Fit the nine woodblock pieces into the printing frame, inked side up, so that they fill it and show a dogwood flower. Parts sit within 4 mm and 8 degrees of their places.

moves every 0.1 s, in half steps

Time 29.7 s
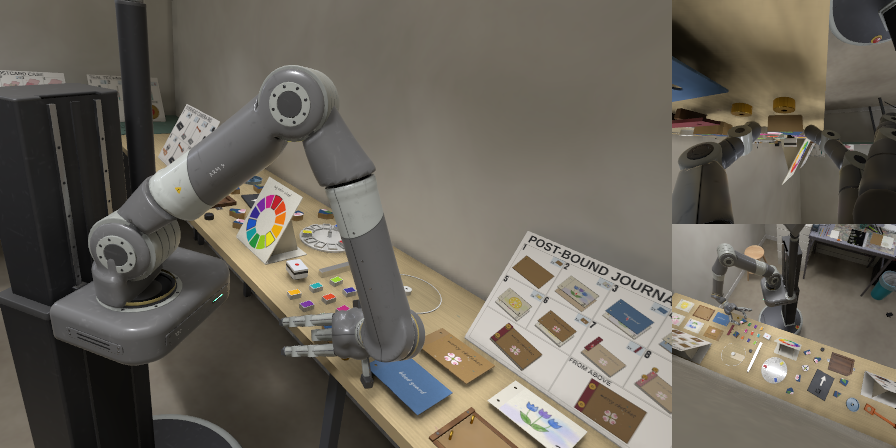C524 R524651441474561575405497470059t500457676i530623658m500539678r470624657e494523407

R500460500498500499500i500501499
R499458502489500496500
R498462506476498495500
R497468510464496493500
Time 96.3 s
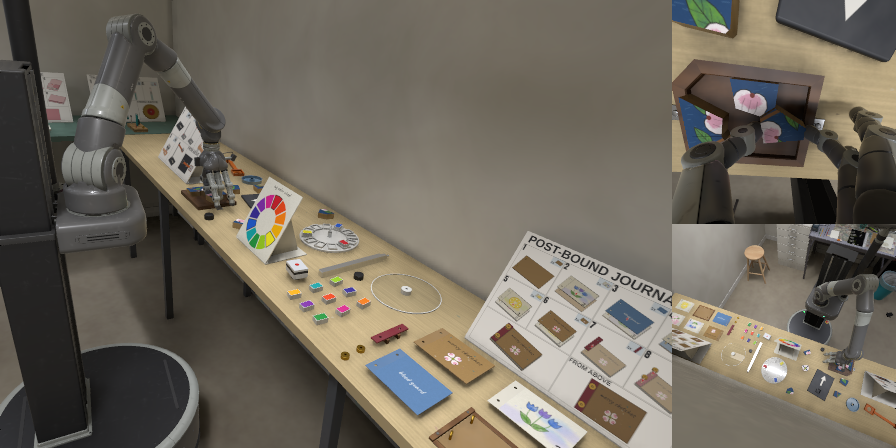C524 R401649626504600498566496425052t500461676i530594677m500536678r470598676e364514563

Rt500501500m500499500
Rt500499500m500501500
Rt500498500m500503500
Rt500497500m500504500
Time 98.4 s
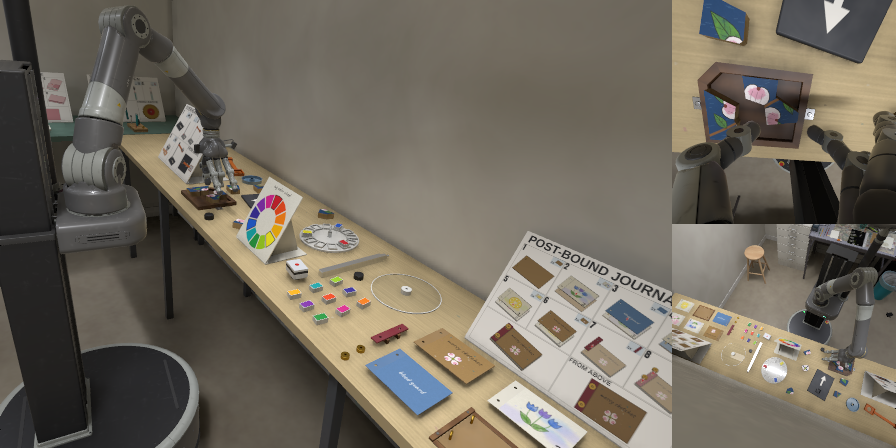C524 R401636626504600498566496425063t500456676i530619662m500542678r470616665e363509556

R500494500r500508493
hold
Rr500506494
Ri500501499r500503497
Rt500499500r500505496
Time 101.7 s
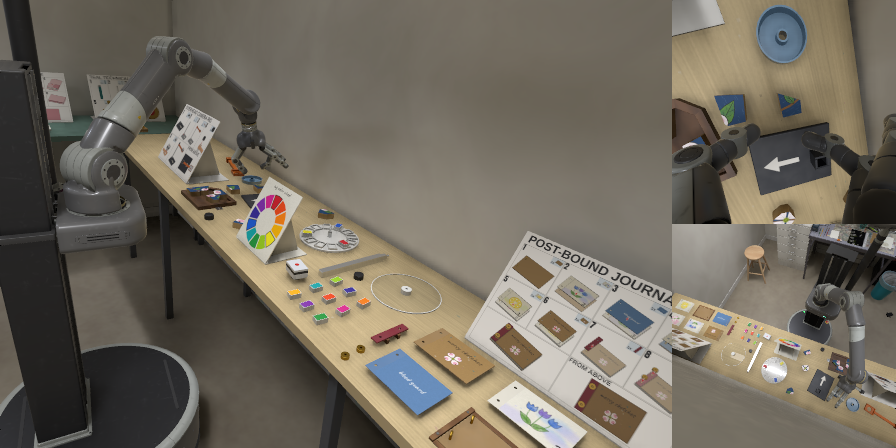C524 R433631667512597521594482528052t500457670i530625657m500532660r470624657e386525570

R529508536475478505500t500509491m500499500
R523514534477478506500t500502502i500497503m500495499r500497502
R519524527482480505500t500497503i500501500m500499500r500501500
R513530519489486503500t500500497m500501500
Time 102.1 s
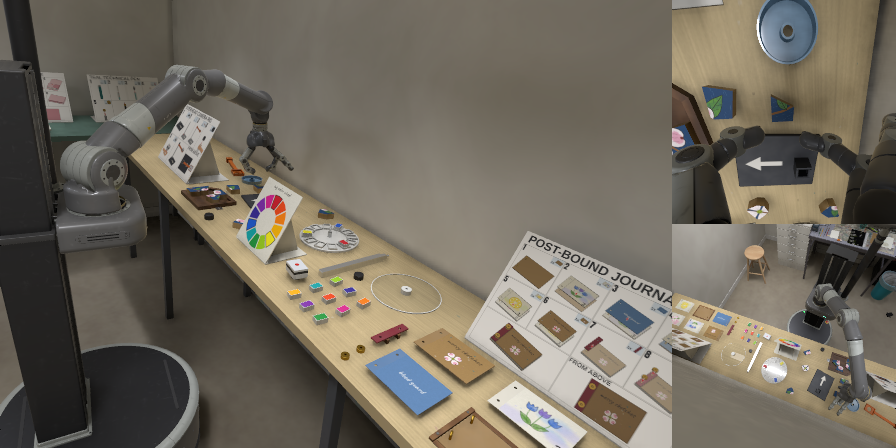C524 R439635674505600504588494547043t500463663i530625657m500529659r470624657e394544583

R506526508495492503500t500502495i500501499r500502499
R502516501t500502497m500501500
R501508498i500499500m500496499r500497502
R497502501t500498500i500502498m500500501r500499501
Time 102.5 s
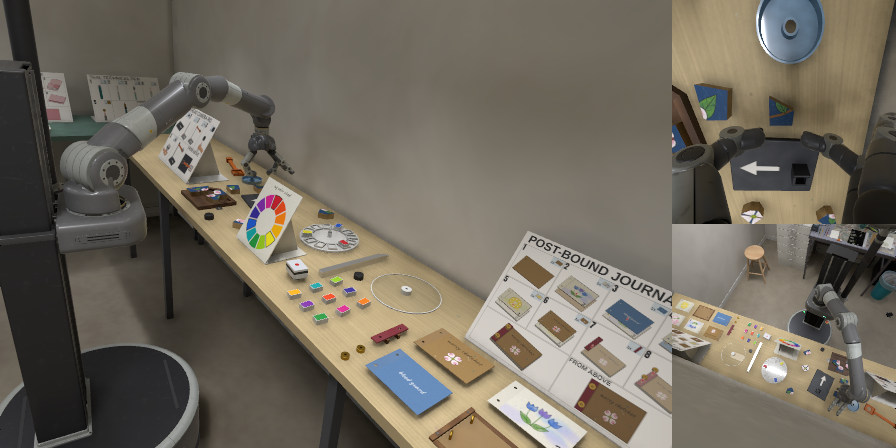C524 R440639674504600502587495550043t500465659i530622660m500531660r470625657e395549585

R497500501t500501499i500502498m500497499r500499501
Rt500500499i500505496m500502501r500502499
Rm500500499
R503500499t500502500i500501499m500497499r500498502
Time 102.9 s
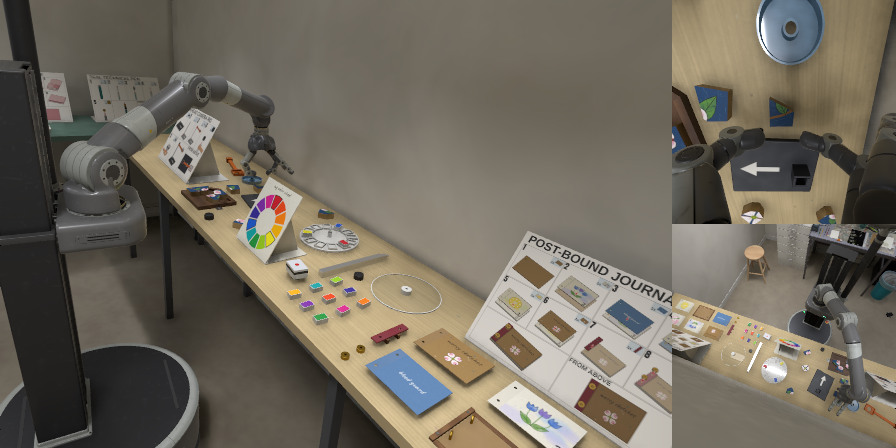C524 R439639674504600503587495549042t500465658i530624658m500530659r470624658e395549585

Rt500504499i500495504m500493497r500494505
Ri500493506m500493498r500491508
R500502500t500501500i500503498m500504502r500503497
R501508498
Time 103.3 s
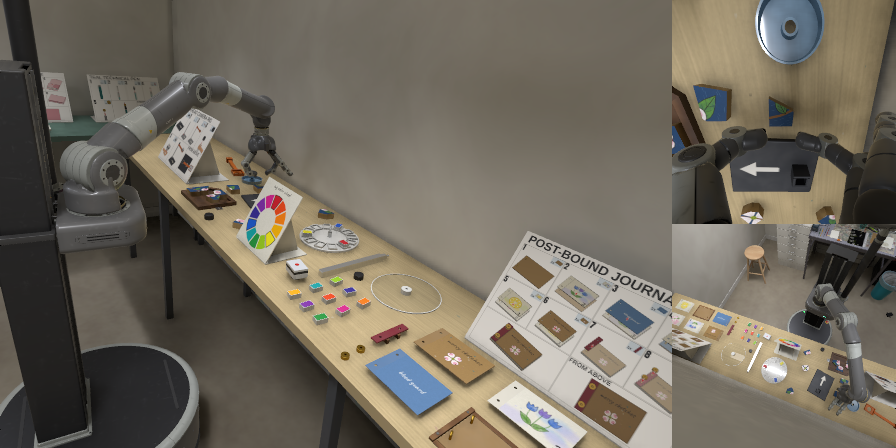C524 R440639674504600503587495549035t500467658i530620661m500526659r470618663e395549585

R501518498r500505496
R501528498r500505496
R501536498r500504496
R501540498m500501500
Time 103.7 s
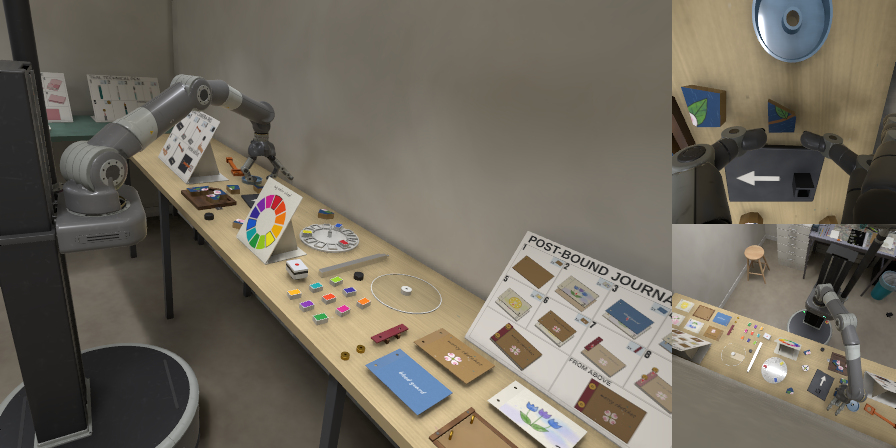C524 R440646674504600503587495549040t500467658i530624657m500531660r470622659e396550586

R502536501
R500530500r500504496
R500522500
R498514499
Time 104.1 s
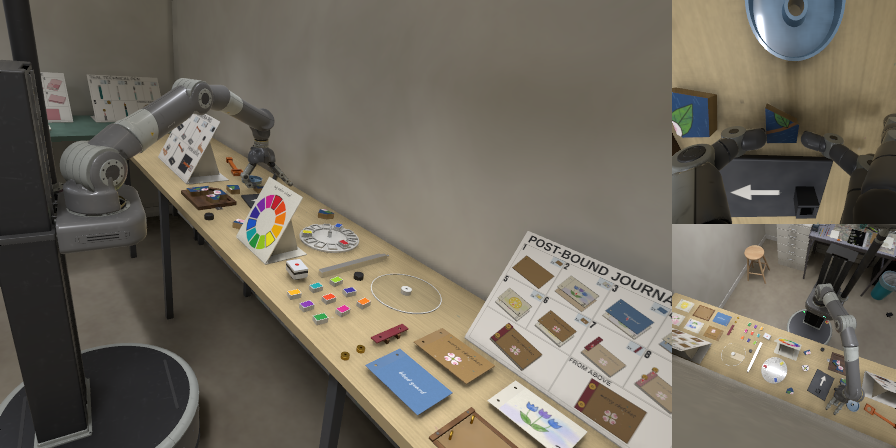C524 R440652674504600503587495549041t500467658i530625657m500531660r470621660e396553587

R500508500
hold
hold
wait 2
Rt500503500m500497500r500503497
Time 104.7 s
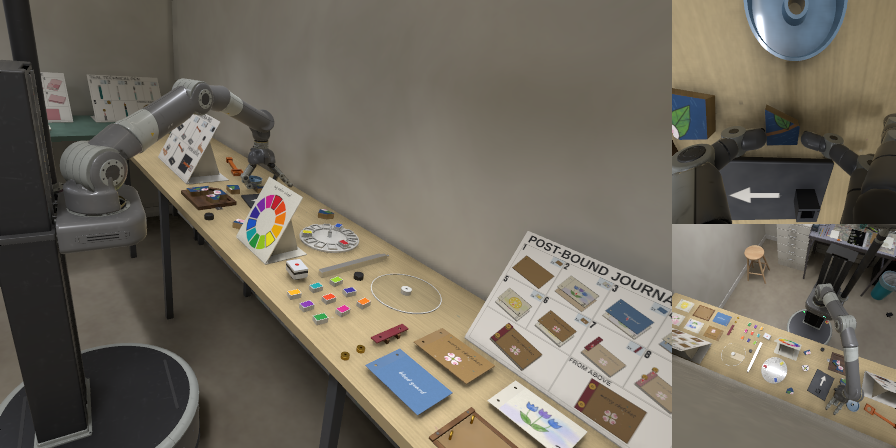C524 R440653674504600503587495549041t500467658i530625657m500531660r470621660e396554587

Rt500512500m500489500
Rt500513500m500488500
Rt500508500m500492500
Rt500501497i500498502m500494496r500503497
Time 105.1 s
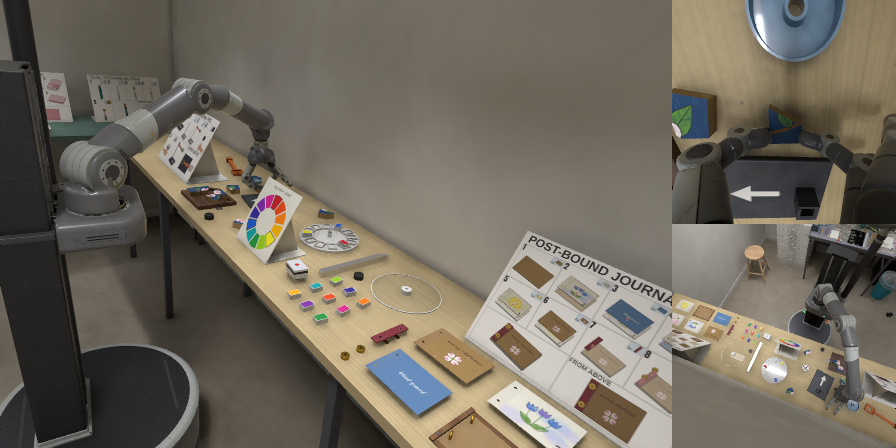C524 R440652674504600503587495549033t500472660i530625657m500528662r470620661e396553587

Ri500495504r500502499
Ri500493506r500501499
Ri500494505r500500499
Ri500494505r500497502
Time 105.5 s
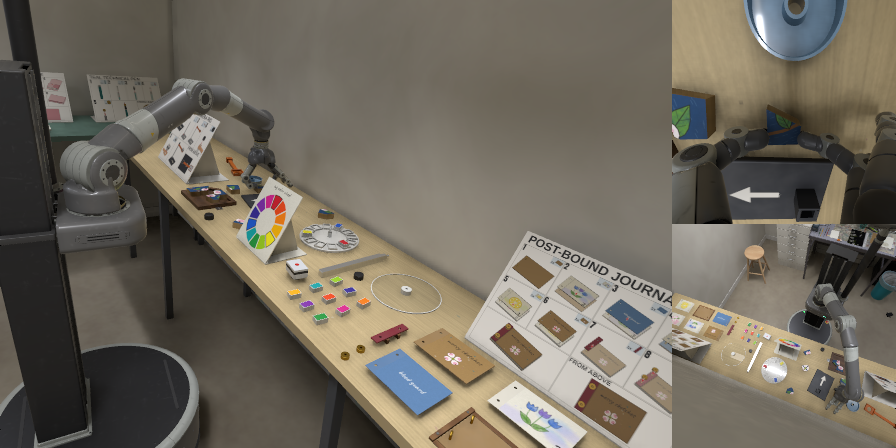C524 R440652674504600503587495549034t500470658i530618662m500527660r470620661e396554587

Rt500503499i500494504m500494498r500494505
Rt500505498m500492497r500494505
R498500499t500506498i500496503r500492506
Ri500496503m500491497r500496503
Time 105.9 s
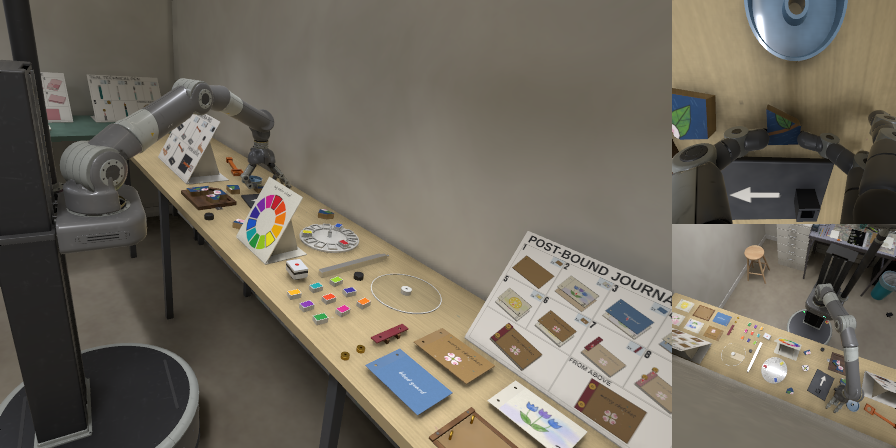C524 R440652674504600503587495549034t500470658i530613666m500527660r470613667e396553587

Rt500507498i500495503m500490497r500496502
Ri500495503m500489496r500497502
Rt500507497i500505496m500488495r500505496
Ri500510493r500510493
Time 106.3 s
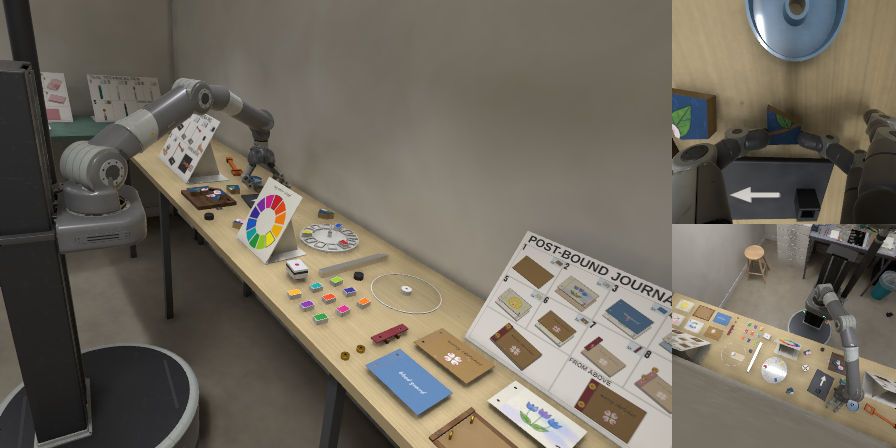C524 R439652674504600503587495549033t500470658i530610668m500527660r470612667e396553587

hold
Ri500510493r500509492
Ri500508494r500507494
Ri500508493r500506494
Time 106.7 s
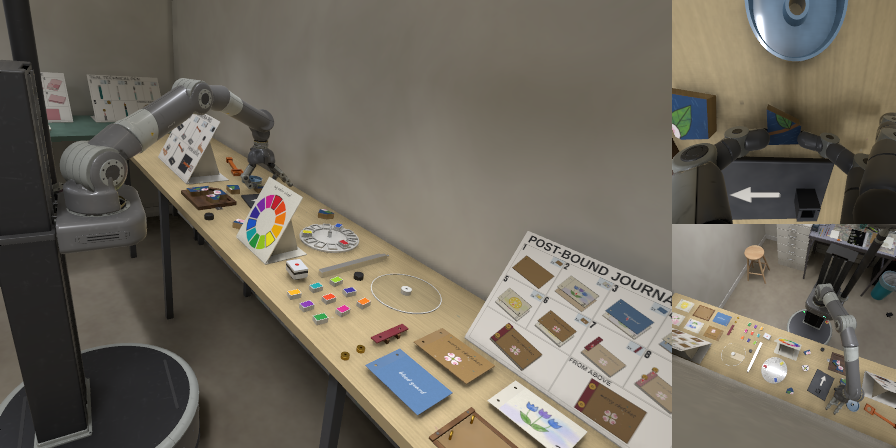C524 R439652674504600503587495549033t500470658i530623658m500527660r470624658e396553587

R502500501i500504496
hold
hold
hold
R501492498
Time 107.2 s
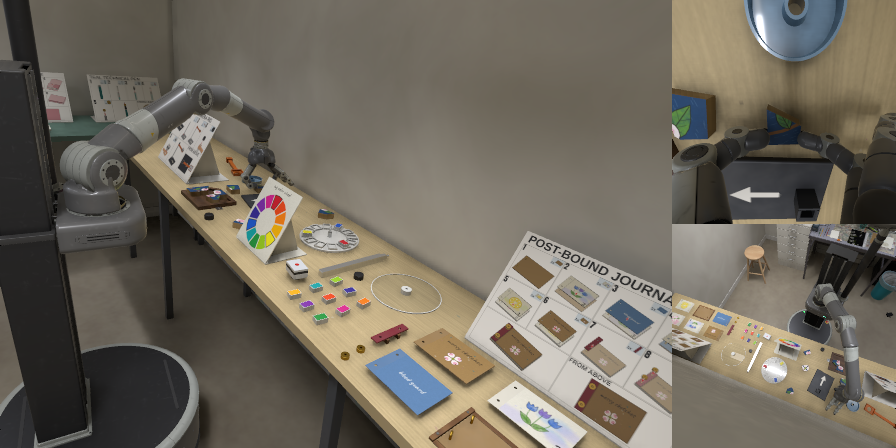C524 R440652674504600503587495549033t500470658i530622659m500527660r470626655e396554587

R501482498
R500468500501496498500
R499460497503492497500
R493458489510486495500
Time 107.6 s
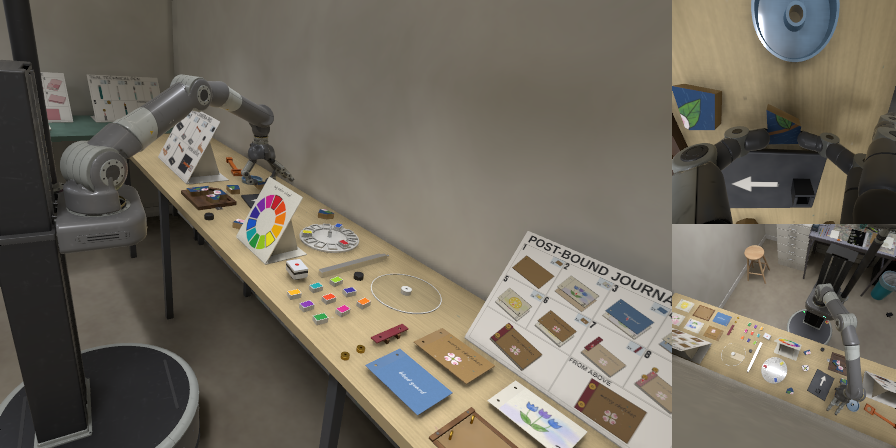C524 R440646674505600504585493552033t500470658i530622659m500527660r470626655e395549585

R489464480519478491500
R484472472523474488500
R480482469526474485500
R478488468527472481500
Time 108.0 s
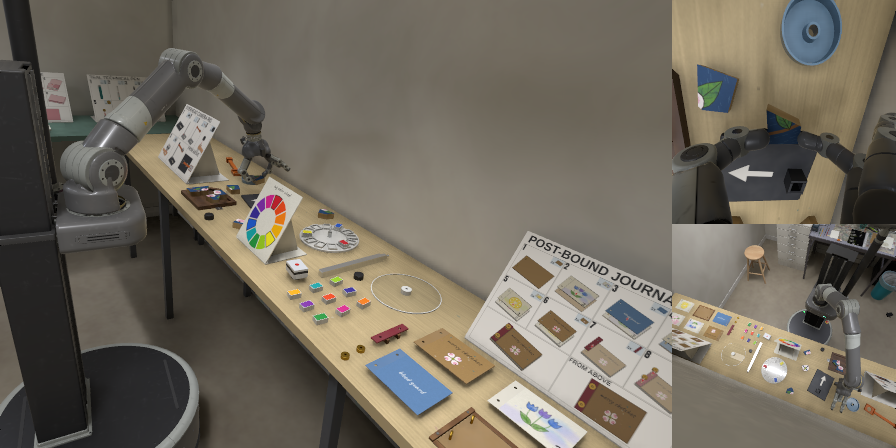C524 R437641670511598519575479563033t500470658i530622659m500527660r470626655e392530573

R478490464527470479500
R476492461526468477500
R479496460523466474500
R476496461519464472500
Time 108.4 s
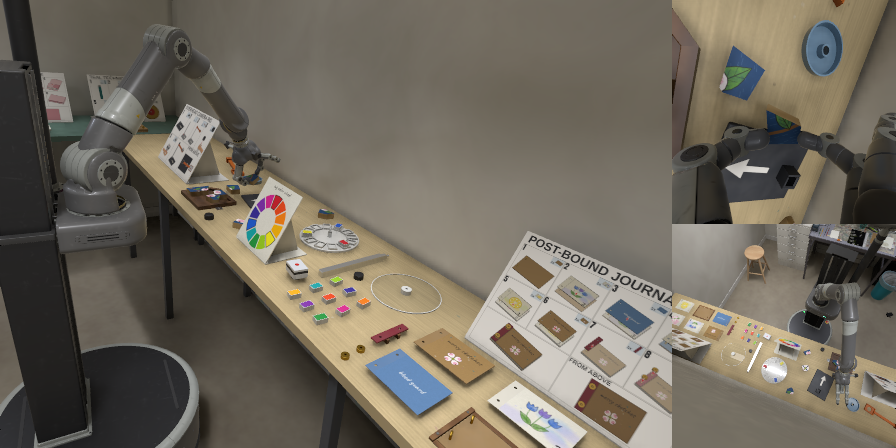C524 R432639662520589542553455572033t500470658i530622659m500527660r470626655e388516560

R476496461513464471500
R475494459507464471500
R473494460498462472500
R477494459489462476500
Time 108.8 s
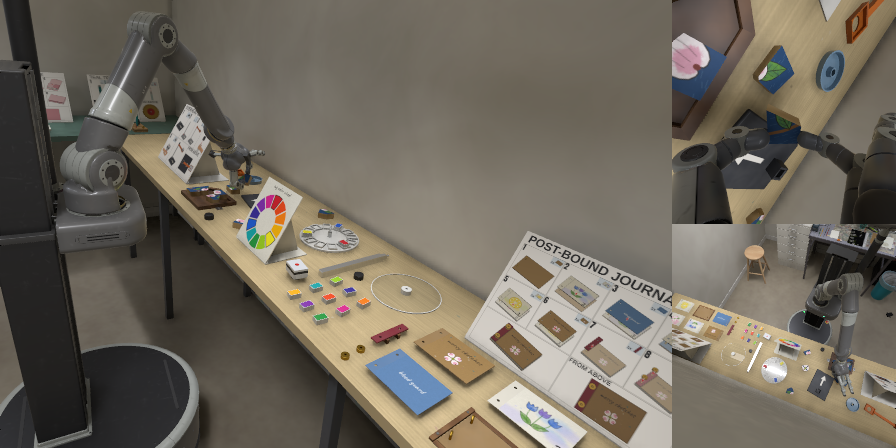C524 R426637653525579556515440579033t500470658i530622659m500527660r470626655e381510553

R478494462481462480500
R478494464473464485500
R479494466469466491500e536492465
R482494469468468496500e538498472
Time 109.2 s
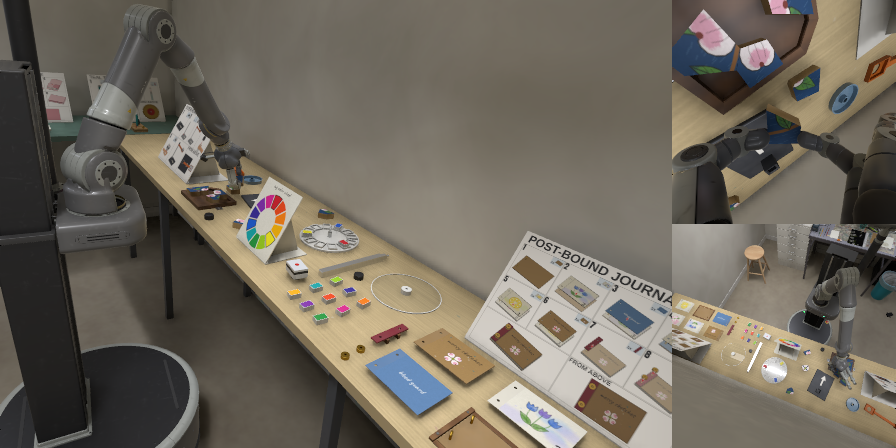C524 R422636645521584549487452587033t500470658i530622659m500527660r470626655e384507545

R482494471464468501500
R482496471461468505500
R481498473462468509500
R479500473462470513500
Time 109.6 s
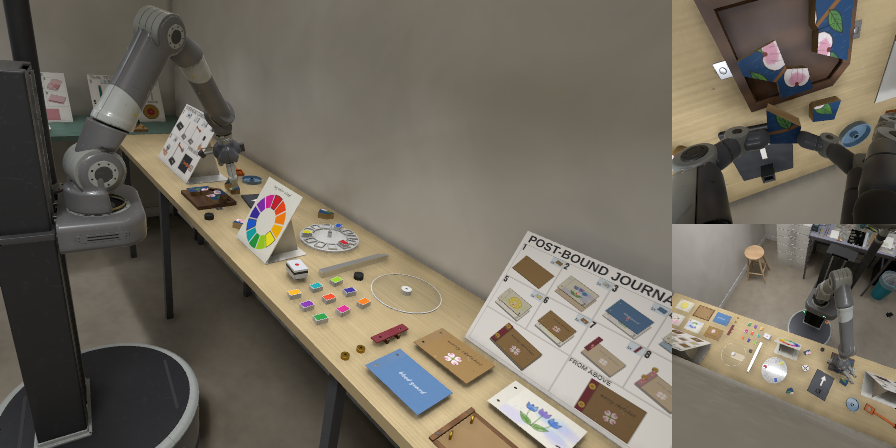C524 R417636637510596526462479590033t500470658i530622659m500527660r470626655e392508543

R482506471466472515500
R484516476471474512500
R490526484479478508500
R492532493486482506500
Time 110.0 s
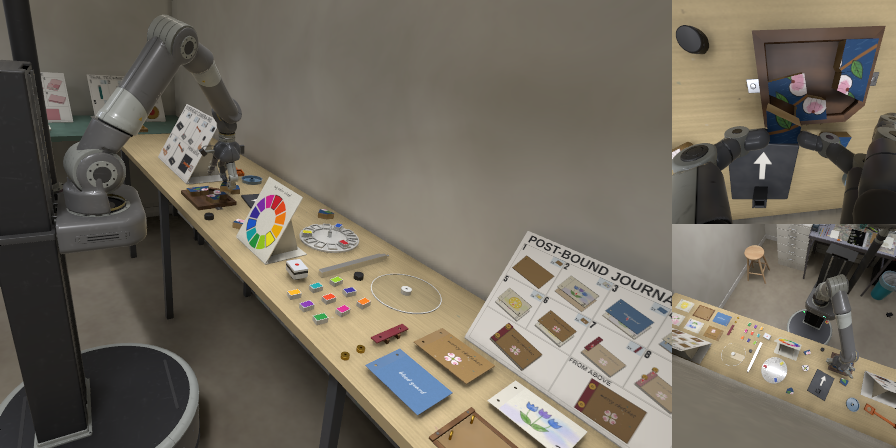C524 R413638632500600508447493584033t500470658i530622659m500527660r470626655e398513547

R497528497
R498520499
R500508500
R500502500
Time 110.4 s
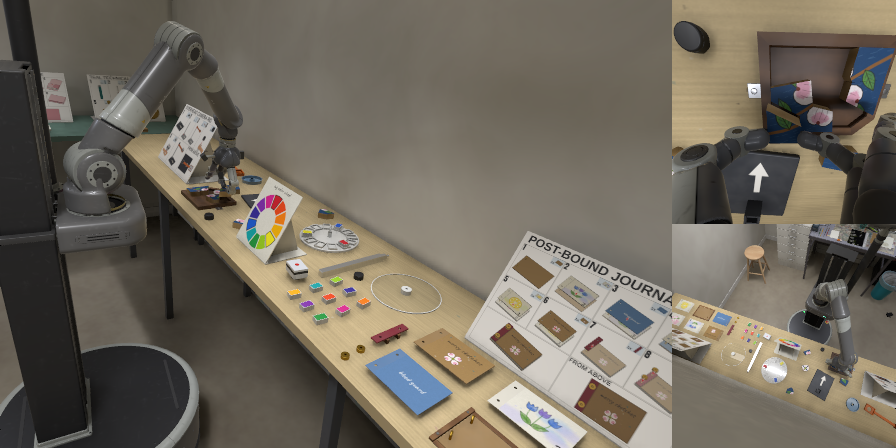C524 R413644631497600504442496581033t500470658i530622659m500527660r470626655e401516550

hold
R500500500499500502500
hold
hold
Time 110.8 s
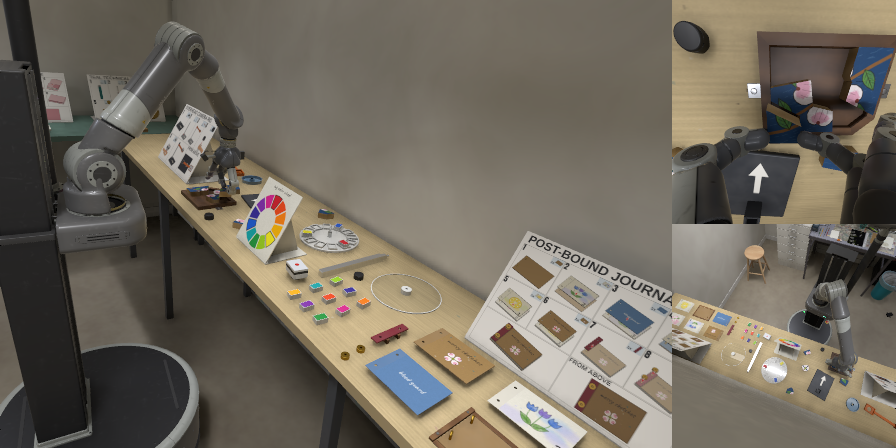C524 R413644631497600503442495581033t500470658i530622659m500527660r470626655e401516550

hold
hold
hold
R500502500505500491500
R500502500512500481500
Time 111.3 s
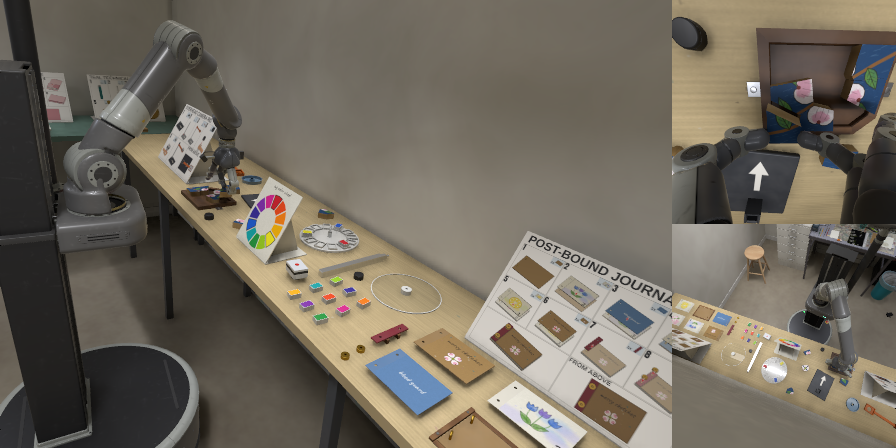C524 R413644632499600505442496581033t500470658i530622659m500527660r470626655e400516550

R496500499512500483500
R498500499505500491500
R502506501
R500510500
